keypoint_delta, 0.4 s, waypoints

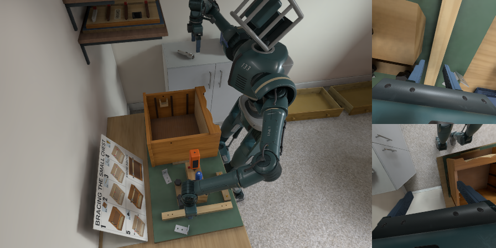R 52 633 1154, 1 100 0, 18 0 -98, 110. L 12 1024 389, 0 100 0, 17 0 -99, 46. Base. Camera 1850, 0 75 67, 100 0 0

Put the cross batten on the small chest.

R501500500498500500498500500 L500511500500501500499501499 B500500500
